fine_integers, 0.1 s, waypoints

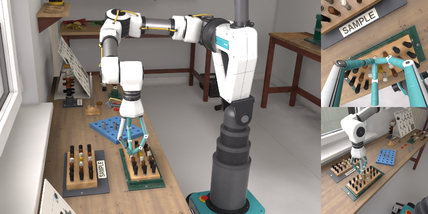R 457 96 68, 1 0 -100, -87 -49 -1, 1, tips 0 -6 199, 7 4 197, -5 4 197. Base. Camera 690 1234 700, -26 -89 -37, -96 27 2
45707,9587,6784,-27026,15883,-65,90,0,-618,19902,715,395,19658,-469,405,19667,0,0,0

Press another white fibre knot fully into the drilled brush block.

45678,9489,5180,-27075,15894,-85,32,0,-680,19936,573,322,19820,-467,285,19924,-8,41,3
